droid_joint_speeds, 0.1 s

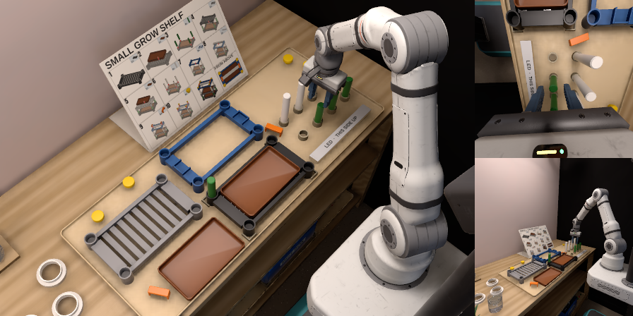R joints 28 25 113 0 42 56, 485 -226 135, 0 0 -100, 100 9 0, 40. Torso joints 481. Base. Camera -27 625 1286, 39 -40 -83, -71 -70 0

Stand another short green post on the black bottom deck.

[0.07, 0.10, -0.04, 0.01, -0.06, -0.07, 0.64, 0.000, 0.000, 0.000, 0.00]
